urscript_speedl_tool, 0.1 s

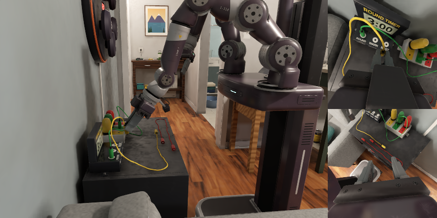R 73 135 1169, -37 77 -53, -81 1 58, 50. L -128 294 788, -59 81 -5, -27 -13 95, 13. Base. Camera 414, 0 28 96, 100 0 0

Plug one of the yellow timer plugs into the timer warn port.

speedl(in_tool([0.000, 0.000, 0.000, 0.00, 0.00, 0.00]), a=5) # right
rq_move(119) # right
speedl(in_tool([0.037, -0.073, 0.131, -0.03, 0.35, 0.55]), a=5) # left
rq_move(236) # left
set_base([0.000, 0.000, 0.00])
